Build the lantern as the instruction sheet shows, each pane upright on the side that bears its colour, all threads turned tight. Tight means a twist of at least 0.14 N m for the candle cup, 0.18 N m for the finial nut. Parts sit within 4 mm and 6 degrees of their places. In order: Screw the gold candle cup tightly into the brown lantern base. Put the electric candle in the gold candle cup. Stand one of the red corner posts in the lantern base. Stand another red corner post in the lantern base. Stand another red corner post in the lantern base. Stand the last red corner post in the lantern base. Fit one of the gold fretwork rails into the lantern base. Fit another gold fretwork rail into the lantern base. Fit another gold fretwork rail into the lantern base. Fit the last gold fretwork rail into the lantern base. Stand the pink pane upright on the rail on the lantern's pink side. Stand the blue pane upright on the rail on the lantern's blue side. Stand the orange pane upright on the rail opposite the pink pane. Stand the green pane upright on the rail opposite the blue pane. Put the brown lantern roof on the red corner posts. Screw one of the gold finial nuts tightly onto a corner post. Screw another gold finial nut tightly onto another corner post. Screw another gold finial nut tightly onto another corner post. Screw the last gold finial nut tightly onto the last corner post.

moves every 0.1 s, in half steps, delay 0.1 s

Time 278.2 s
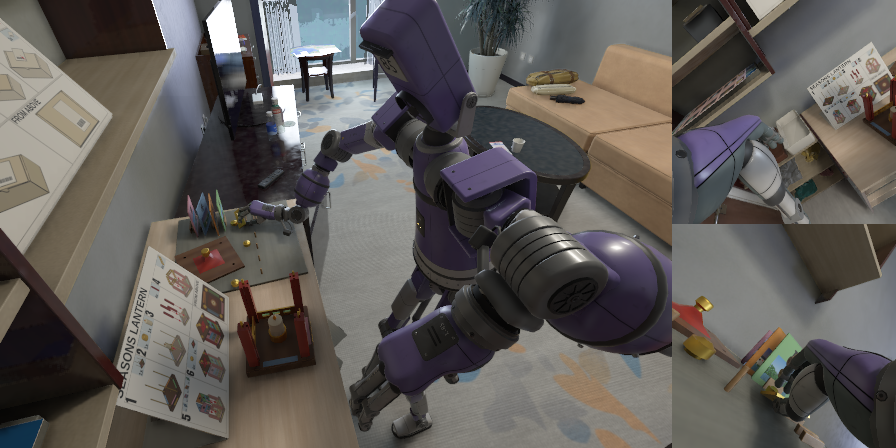C539 R404716522423562518437422500013t515533624i524561626m506561626r490540566e497648536 L517609303500600500597500522096t515512623i521394624m504394625r487393622e601601323

Rt500502501i498495499m499497500
Ri498494498m499496499
hold
Rt500501501i499495499m499497500
Ri500496499
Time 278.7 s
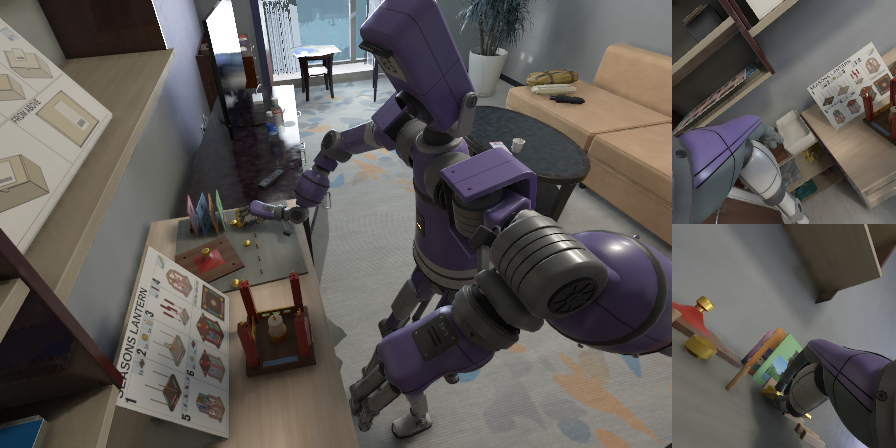C539 R404716522424562518437422500005t515535625i521553624m505555625r490540566e497648536 L517609303500600500597500522096t515512623i521394624m504394625r487393622e601601323

hold
Rt500501500i500496498
Ri500496498
Ri499495498
Ri499494498
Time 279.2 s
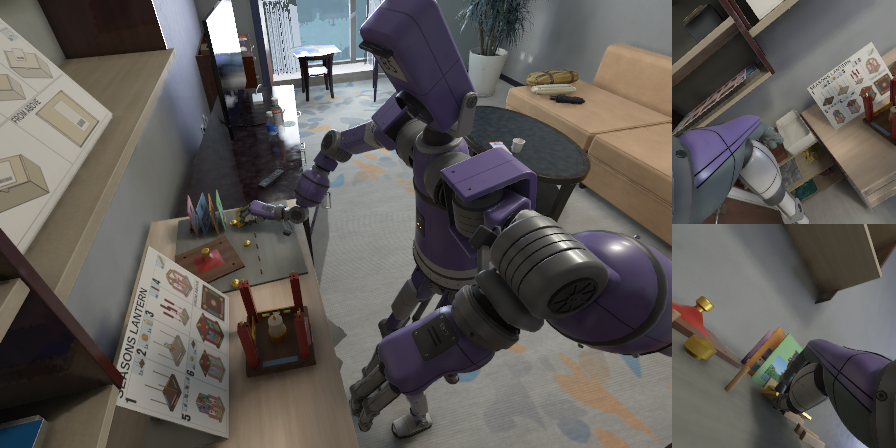C539 R404716522423562518437422500002t515535626i521550623m504554626r490540566e497648536 L517609303500600500597500522096t515512623i521394624m504394625r487393622e601601323

hold
R500500500501500498500
R498500499502500496500i500497499
R498498499502500492500i501499499
R496496500504500487500i501501500
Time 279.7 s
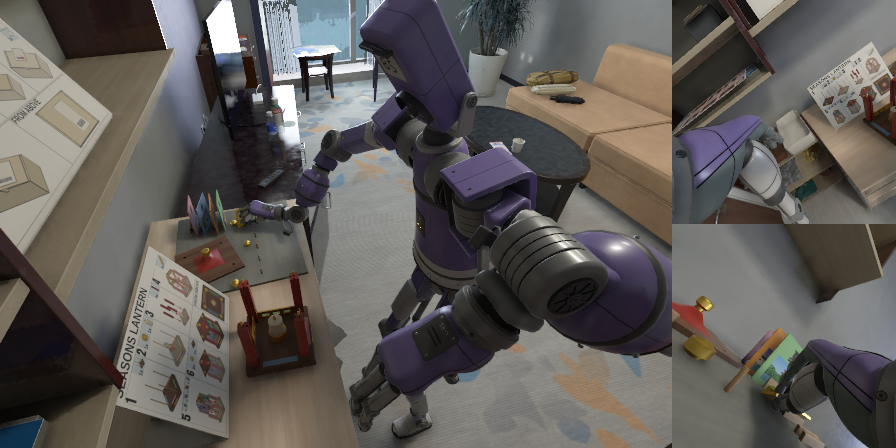C539 R404716521425563518436423499002t515534626i520549623m504554626r490540566e497647537 L517609303500600500597500522096t515512623i521394624m504394625r487393622e601601323

R494494499506500483500i501502500
R492494498507500481500i500501500
R493494496506500479500i499499499
R492492498507500477500i499497499e490470506
R492494498507500477500i499495498e488470505
